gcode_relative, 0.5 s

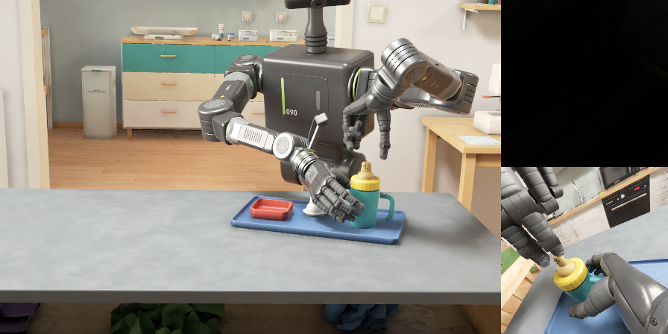R 496 375 59, -27 84 -47, 95 31 0, 82, tips 15 -1 125, 21 95 125, 4 95 125, -12 96 122, -28 97 106. L 496 384 177, 0 0 -100, 40 92 0, 80, tips 15 1 124, 24 -94 126, 6 -94 125, -10 -40 66, -21 -39 60. Base. Camera 1924 1037 530, -81 -54 -25, -56 83 2

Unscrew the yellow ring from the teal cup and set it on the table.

T1 G91 G1 X-1.5 Y1.7 Z0.4 A0.0 B0.0 C0.0 S81.8
T2 G91 G1 X0.0 Y0.0 Z0.0 A0.0 B0.0 C0.0 S79.4
